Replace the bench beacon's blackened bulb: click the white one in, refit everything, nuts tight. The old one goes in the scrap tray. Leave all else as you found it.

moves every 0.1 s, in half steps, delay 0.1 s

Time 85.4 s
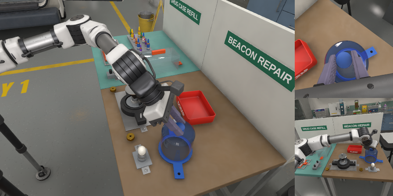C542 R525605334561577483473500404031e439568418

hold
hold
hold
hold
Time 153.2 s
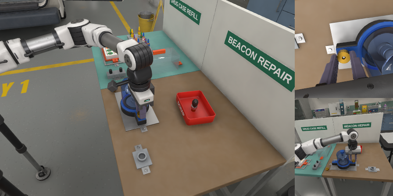C542 R494622364501600500470500595025e434575429

R498500498502612502500
R498500498502612502500
R498500498502606502510
R498500498502568502508
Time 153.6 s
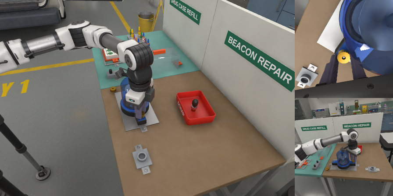C542 R494622364500600500550500587025e434577429

hold
R498500498500504500500
R500500500500492500500
R500500500500454500500
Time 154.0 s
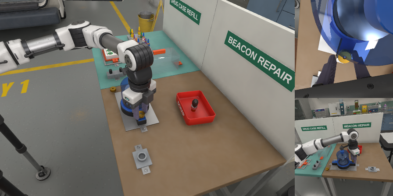C542 R494622363500600500566500575033e434577429

R500500500500414500500e500502500
R500500500500394498500
R500500500500390498500
R500500500500390500500
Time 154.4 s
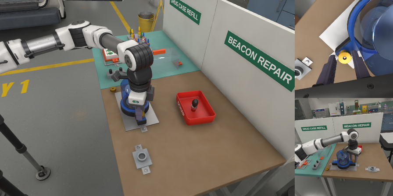C542 R494622363500600500509500600033e434577429

R500500500498392500500
R500500500498392498500
R500500500500390498500
R500500500500390500500e503500496
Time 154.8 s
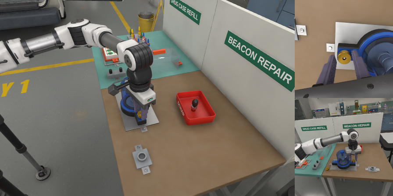C542 R494622363500600500434500575033e434575429

R500500500500390500500
R500500500498390500500
R500498500498390498500
R500500502500390500500
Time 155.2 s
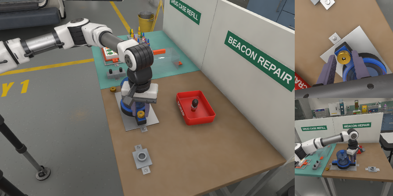C542 R494622363500600500400500502033e434575429

R500500500500390500500
R500500500500392498500
R500500500500392498500e500498500
R500500500500390500500
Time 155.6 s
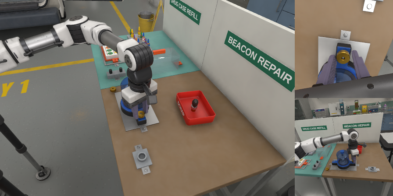C542 R494622363500600500429500429033e434572429

R500500500498390500500
R500500500500390498500
R500500500500390498500
R500500500500390500500
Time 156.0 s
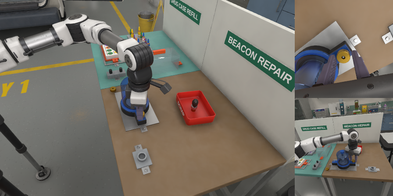C542 R494622363500600500504500400033e434571429

R500500500498390500500
R500500500500392498500
R500500500500392498500
R500498500500390500500e500494498
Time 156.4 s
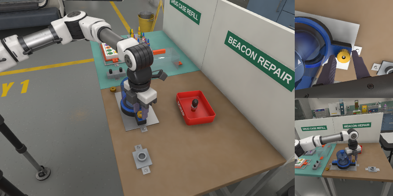C542 R494622363500600500575500434033e433568429

R500498502500398500500
R500500500500436500500
R500500500500476500500
hold
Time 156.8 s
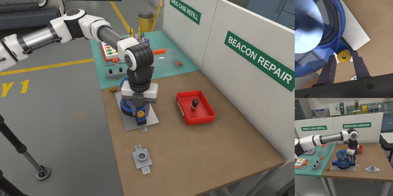C542 R494622363500600500599500487033e433567429

R500500500500500500486
hold
hold
hold
hold
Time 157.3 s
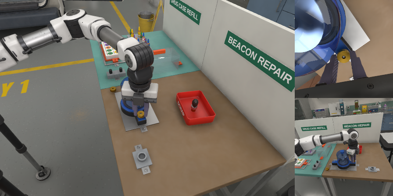C542 R494622363500600500599500488026e433567429

hold
hold
R500502500500500500490
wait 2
R500502500500544500500
R500502500500590500500
R500500500500606502500
R500500500500608502500
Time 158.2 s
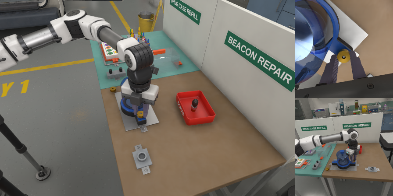C542 R494622363500600500586500448025e433568429

R500500500500608500500
R500500500500608500500
R500500500500606500500
R500500498502606500500e502516500
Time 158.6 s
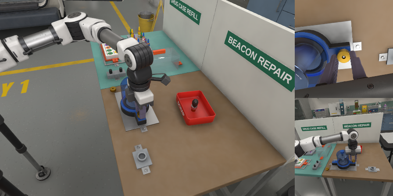C542 R494622363500600500523500403025e433570429

R500500498502608500500
R500500498500608502500
R500500498500608502500
R500500498500608502500
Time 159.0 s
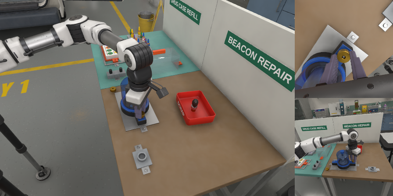C542 R494622364500600500455500411025e434572429

R501500496500608500500
R499500496500602500500
R498500498500566500500
R498500500500526502500
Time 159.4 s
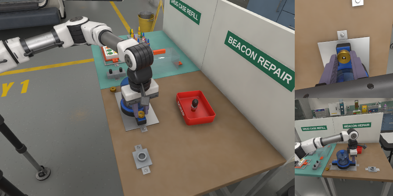C542 R494622363500600500406501467026e434573429

hold
hold
R498500498500502500510
R498500498500502500508
hold
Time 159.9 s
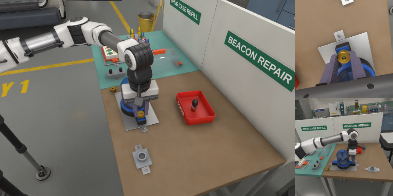C542 R494622363500600500402500478025e434573429

hold
R500498500
R500478502500498500500
R500454500500494500500
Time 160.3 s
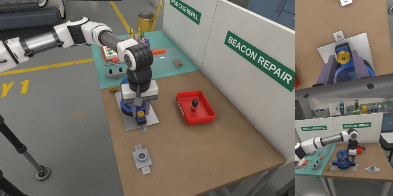C542 R494620363500600500402500478033e434572429

R500428500500484500500
R500410500500472500500e495444489
R500402502500466500500e490424486
R497404506500464500513e488428486
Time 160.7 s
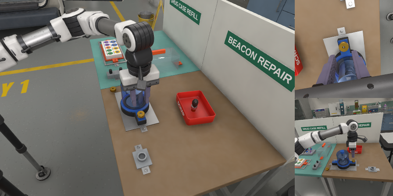C542 R494605363500600500407500464033e433565428

R487422518500464500500
R475444537500464500500
R459470559500464500500
R449490574500462500500
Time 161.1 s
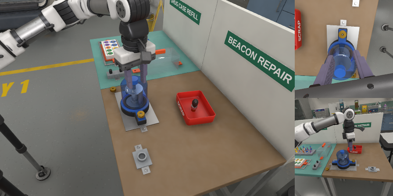C542 R488589371500600500422500438046e426552432

R444500583500462500500
R442502585500464502500
R440504584500466502500
R442504583500464500500
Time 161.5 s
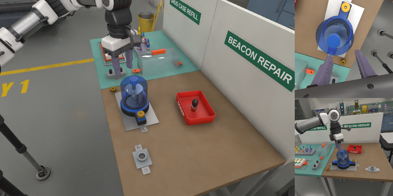C542 R477589387500600500439500420046e415551443

R444508581500464500500
R447514573500464502500
R457530561500464502500
R467548546500464500500
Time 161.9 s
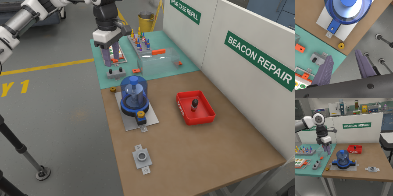C542 R465593404500600500466500406046e394552457

R479568531500464500500
R487582518500466500500e483534518
R495590507500466500500
R498590502500468500500
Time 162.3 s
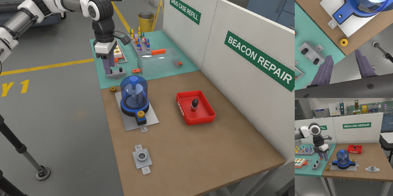C542 R461607409500600500489500401046e389557461

R498572500500474500500
R500550500500482500500
R500526500
R500508500500498500500
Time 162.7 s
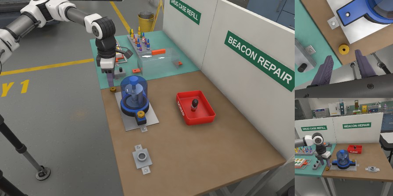C542 R461621409500600500506500400046e389563462

hold
hold
R500522500
R500544500
R500546500
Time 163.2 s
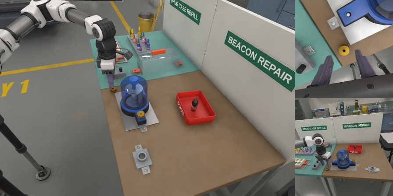C542 R461625409500600500507500400046e390565463

R500534500
R498518500
hold
hold
